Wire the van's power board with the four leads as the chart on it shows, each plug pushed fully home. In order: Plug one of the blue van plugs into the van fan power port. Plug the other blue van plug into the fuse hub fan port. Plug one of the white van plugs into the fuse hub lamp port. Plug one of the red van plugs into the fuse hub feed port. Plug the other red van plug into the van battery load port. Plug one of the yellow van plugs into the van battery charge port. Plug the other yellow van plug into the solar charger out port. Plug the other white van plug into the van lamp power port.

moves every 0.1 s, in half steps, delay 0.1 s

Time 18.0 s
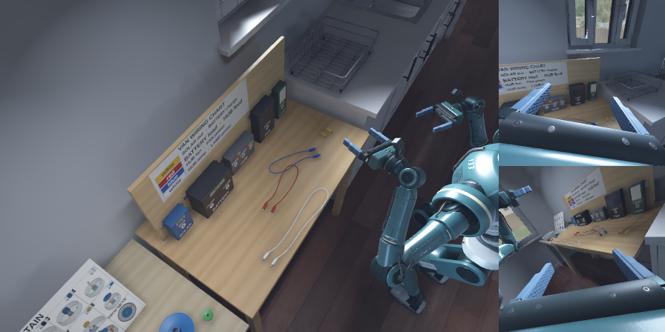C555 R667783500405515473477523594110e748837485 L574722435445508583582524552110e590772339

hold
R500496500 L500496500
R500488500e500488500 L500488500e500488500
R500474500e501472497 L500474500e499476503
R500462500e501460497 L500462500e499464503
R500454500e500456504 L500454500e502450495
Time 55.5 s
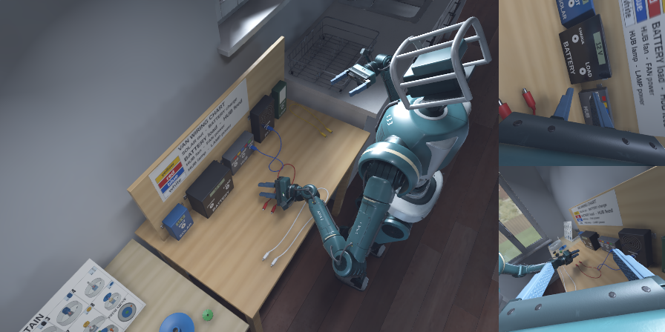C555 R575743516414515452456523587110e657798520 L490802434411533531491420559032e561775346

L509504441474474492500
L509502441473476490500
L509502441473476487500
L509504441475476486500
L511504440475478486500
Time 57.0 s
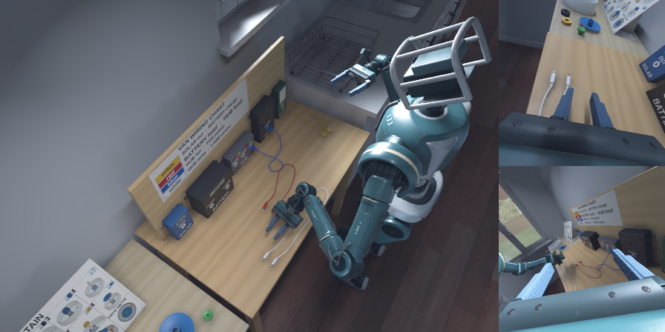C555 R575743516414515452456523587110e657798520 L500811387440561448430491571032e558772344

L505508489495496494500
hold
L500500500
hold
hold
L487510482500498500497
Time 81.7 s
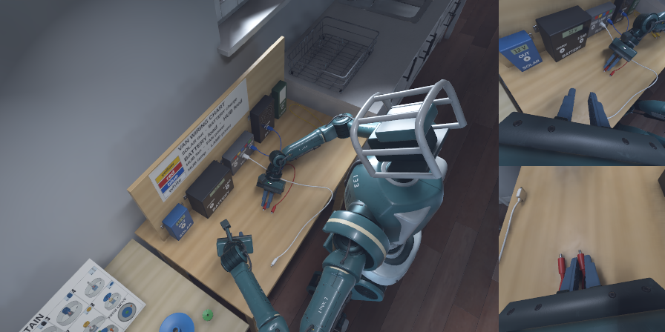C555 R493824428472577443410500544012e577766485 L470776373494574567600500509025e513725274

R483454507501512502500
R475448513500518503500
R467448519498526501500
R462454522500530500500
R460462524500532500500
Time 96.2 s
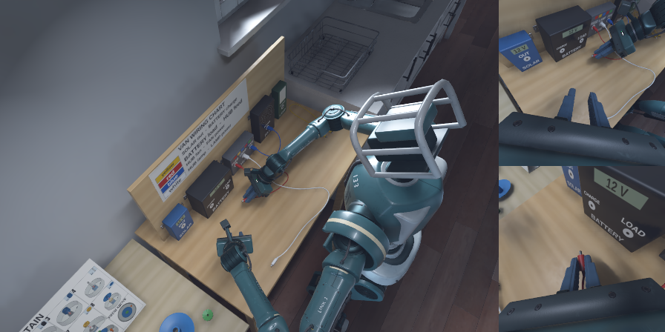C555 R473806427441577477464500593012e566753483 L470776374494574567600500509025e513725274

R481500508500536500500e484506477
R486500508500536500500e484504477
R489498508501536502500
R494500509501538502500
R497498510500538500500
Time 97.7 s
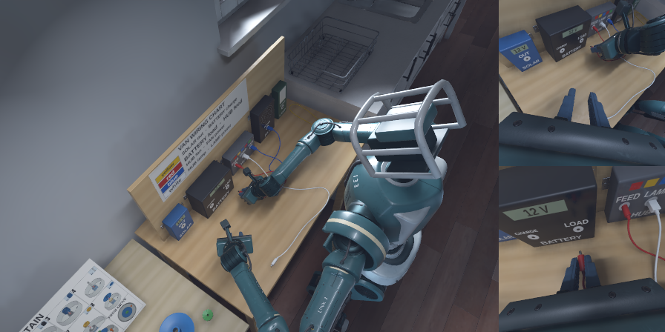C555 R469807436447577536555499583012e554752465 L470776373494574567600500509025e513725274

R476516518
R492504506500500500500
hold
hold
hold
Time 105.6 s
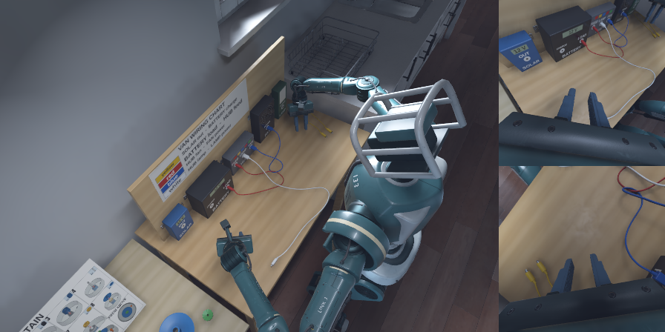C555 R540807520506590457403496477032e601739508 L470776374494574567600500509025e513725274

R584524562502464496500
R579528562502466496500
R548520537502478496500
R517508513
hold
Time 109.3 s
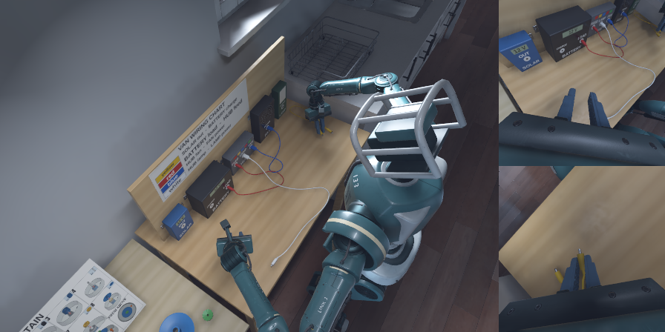C555 R560811516513591461405500468012e619739510 L470776374494574567600500509025e513725274

R461478459498536501500e508488501
R461488456500536500500e507498500
R462494458500536500500e503498500
R461500459500536500500e504500499
R461500459501536502500
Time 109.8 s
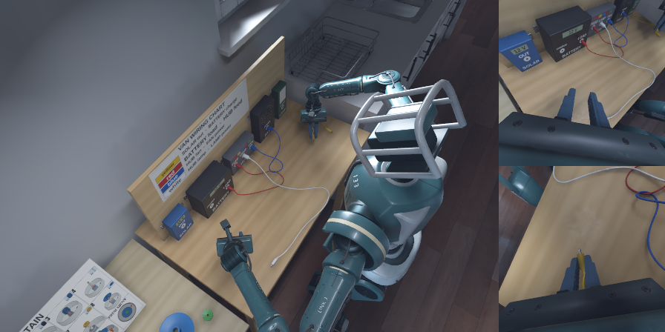C555 R550807505500591458400501501012e620737511 L470776374494574567600500509025e513725274

R461500459501536502500
R462500461500536500500
R462500461498536501500
R462500461498536501500
R462500461500536500500
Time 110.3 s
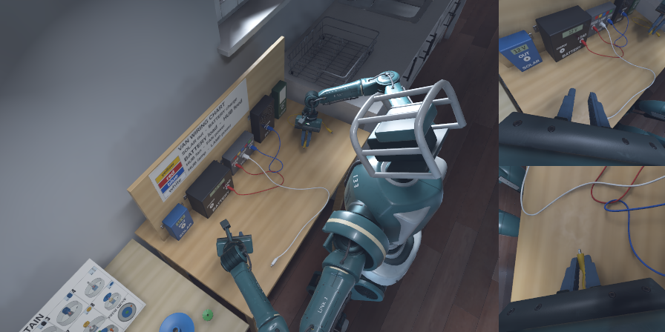C555 R539806494486591460406500535012e620737510 L469776374494574567600500509025e513725274

R462500461500536500500
R462500461501536502500
R463500462501536502500
R463500462500536500500
R463500462500536500500e473492500
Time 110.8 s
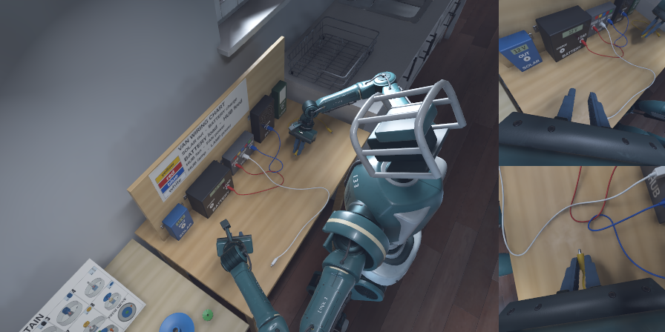C555 R529807483473591468423500564012e617738510 L470776374494574567600500509025e513725274

R463500462500536500500e472496498
R462498461501536502500e468502496
R463500462501536502500e465500496
R464500464500536500500e461504494
R464498464500536500500e460506492
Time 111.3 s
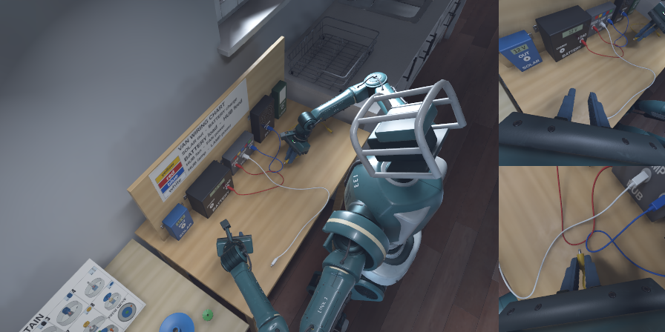C555 R519807473464591479449500586012e608738510 L470776374494574567600500509025e513725274

R466500463500536500500e455510488
R466500463500536500500e453508487
R465500461500536500500
R464498464500536500500
R464496464500538500500
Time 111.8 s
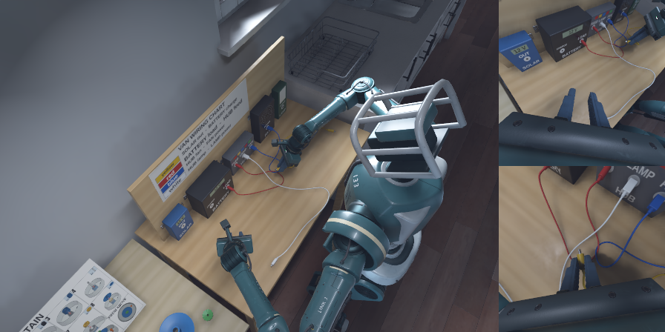C555 R509807463459591491480500598012e596740506 L470776374494574567600500509025e513725274

R464492464501538502500
R466492463501536502500
R466492463500536500500
R466492463500536500500e440502464
R466492463500536500500
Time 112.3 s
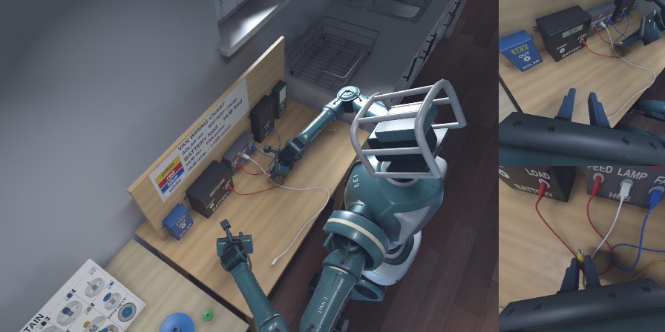C555 R500805453458591506514500599012e582744499 L470776374494574567600500509025e513725274

R467492465503536500500
R464492464501536502500
R466492463500536500500
R467492465500536500500
R470490465501532502500
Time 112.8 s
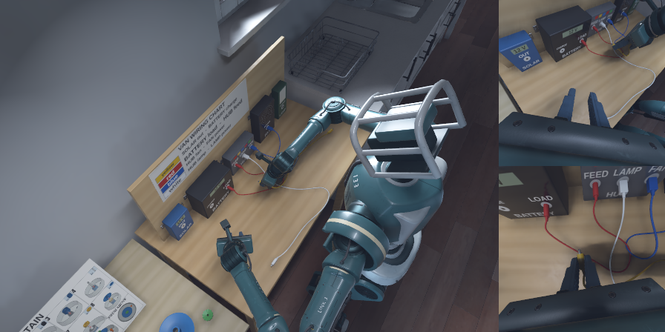C555 R491803443463591519546500589012e566745487 L470776374494574567600500509025e513725274

R481494477501520502500
R494498492500508500500
hold
hold
hold
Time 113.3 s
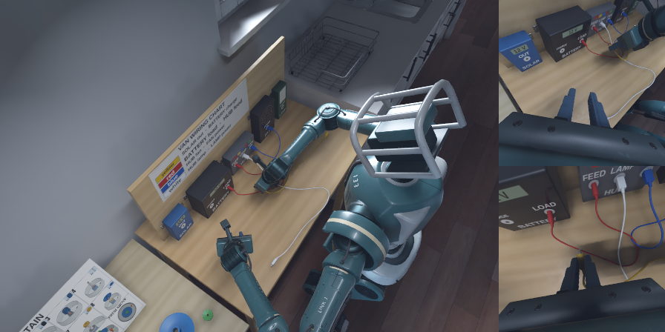C555 R488802439466591524557500582012e560746479 L470776374494574567600500509025e513725274

hold
B500504500
B500510500
B500517500
B500522500
B499527500
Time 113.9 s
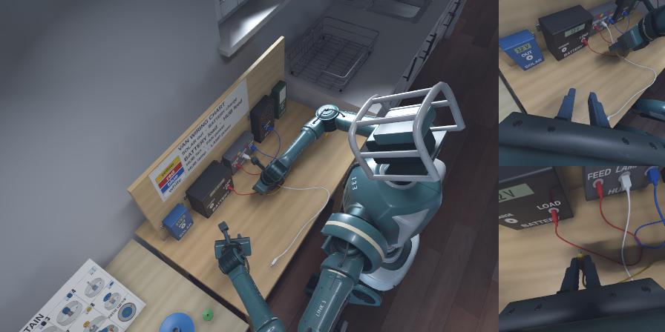C555 R486802436466591524557500582012e558746476 L467776371494574567600500509025e511725271

B499530500
B499533499
B500535499
B500535500
B500534500
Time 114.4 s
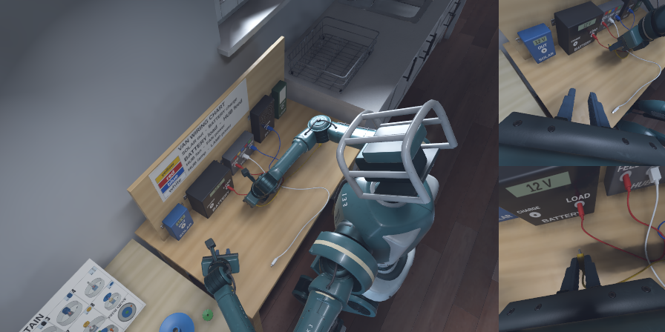C555 R477802423466591524557500582012e548746462 L458776357494574567600500509025e501725257

B499532500
B499529500
B499524500
B500520499
B500514499
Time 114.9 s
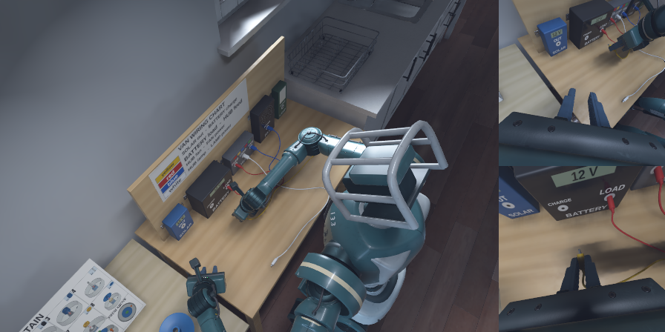C555 R467802409466591524557500582012e539746449 L448776343494574567600500509025e492725243

B500508500
hold
hold
hold
hold
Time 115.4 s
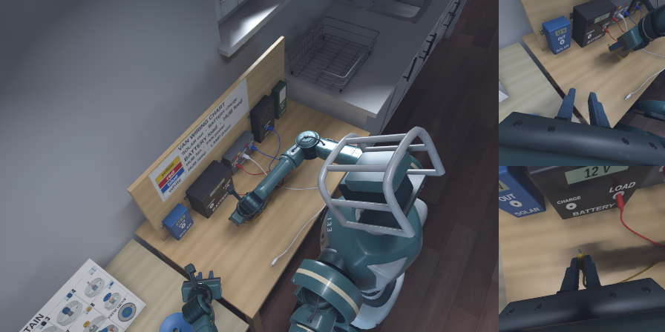C555 R465802406466591524557500582012e537746446 L446776340494574567600500509025e490725240

hold
R487522507
R476544515
R466548522
R463536527
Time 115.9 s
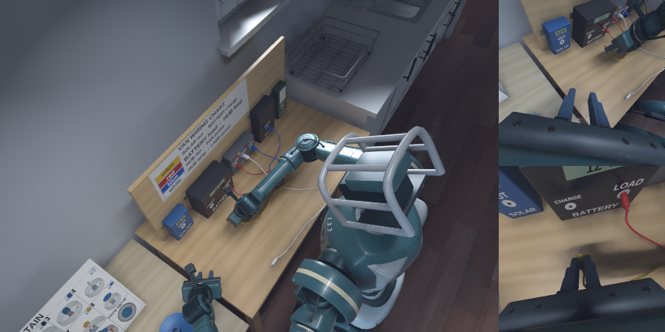C555 R461808408466591524557500582012e536748444 L446776340494574567600500509025e490725240

R474520519
hold
hold
hold
hold
hold
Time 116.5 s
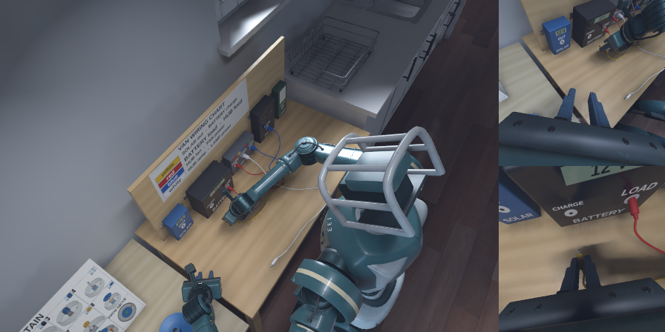C555 R457812411466591524557500582012e536750442 L446776340494574567600500509025e490725240

hold
R484498512
R468498523
R460498527500498500500
R462498525
R463498527
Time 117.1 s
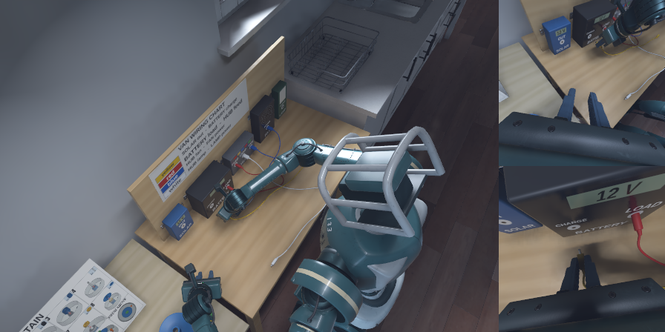C555 R450811415466591524557500582012e534749440 L446776340494574567600500509025e490725240

R464498526
R473498517
R484498509
R490500507
R490500507
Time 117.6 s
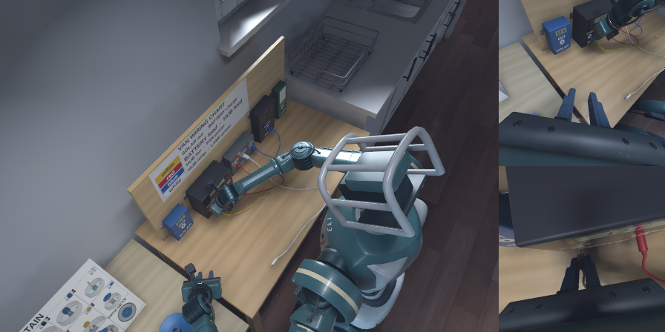C555 R444811420466591523557500582012e531748436 L446776340494574567600500509025e490725240

R489500508
R486500515
R483500517
R481500518
R483500517
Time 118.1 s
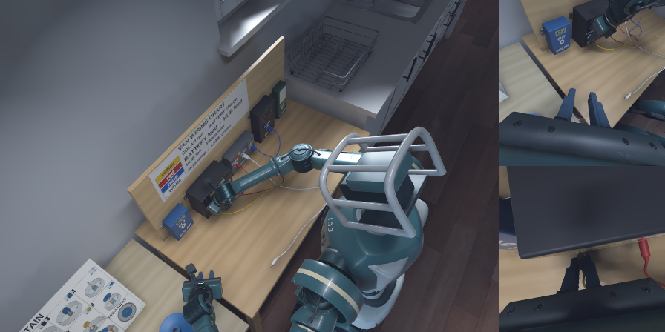C555 R441811421467592522556500583012e530748433 L447775340494574567600500509025e490725240

hold
R496500508
R504500505
R504500502
hold
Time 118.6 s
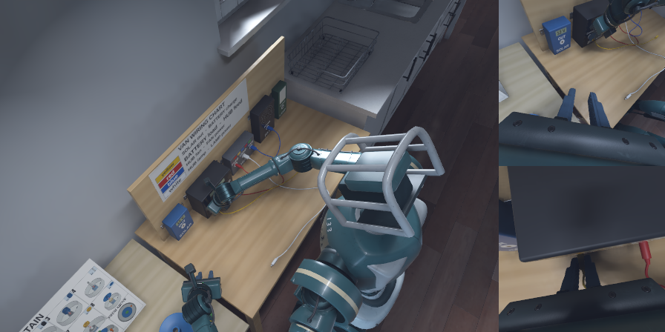C555 R441811421465591523556501583012e530748433 L446776340494574567600500509025e490725240

hold
R498500504
R495498504502502499516
hold
R497500502
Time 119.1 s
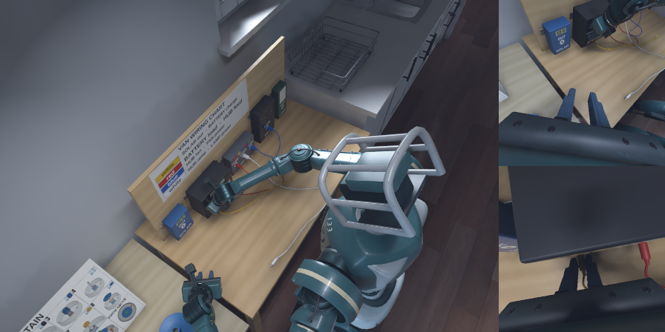C555 R441811422466591524557500582020e529748433 L446776340494574567600500509025e490725240

hold
hold
hold
R515480489
R529458482
R539450492500496503500
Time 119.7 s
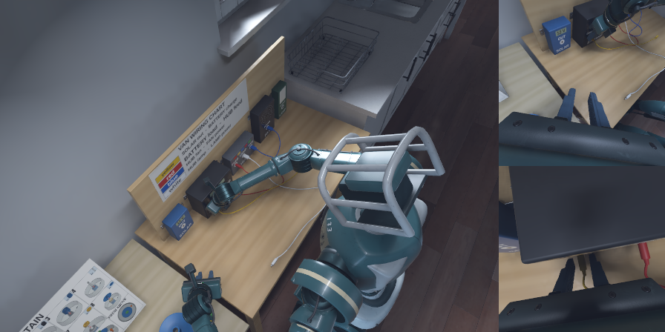C555 R441810421466591524557500582028e530747434 L446776340494574567600500509025e490725240

R545454504500492503500
R549460524500486503500
R553464539499482506500
R557468558500478507500
R562474569500474507500
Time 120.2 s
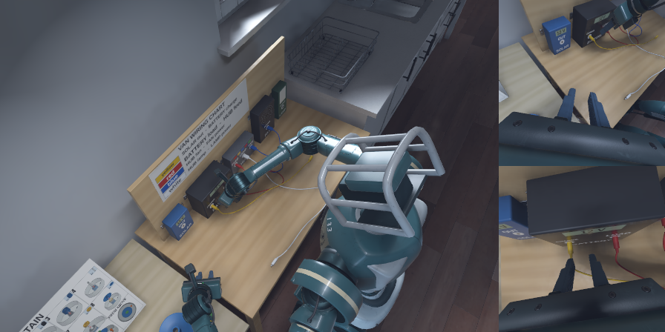C555 R453797424460589521549501587028e540742451 L446776340494574567600500509025e490725240

R565476569500472507500
R569474568501472509500
R573474563501474509500
R577476558499476508500
R582478552499476508500e617480539
